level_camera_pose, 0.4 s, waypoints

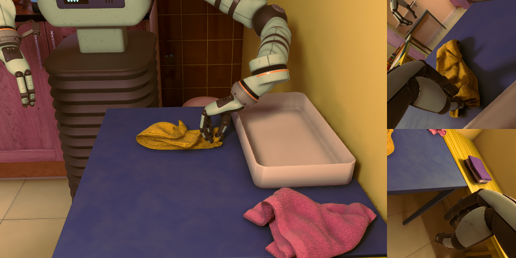R -366 349 791, 0 100 -1, 52 -1 -85, 22, tips 13 22 105, 18 57 106, 4 57 105. L 42 456 802, -11 99 -1, 99 11 4, 0, tips 13 -30 105, 18 -43 106, 4 -44 106. Base. Camera 1271, 0 48 88, 100 1 0
R408587448500600499552499415022t500500500i500500500m500500500 L510614450489599499599511504000t500500500i500500500m500500500 B500500500

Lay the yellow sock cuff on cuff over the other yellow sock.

L508609451498600499600502503000t506458473i496529482m500515491
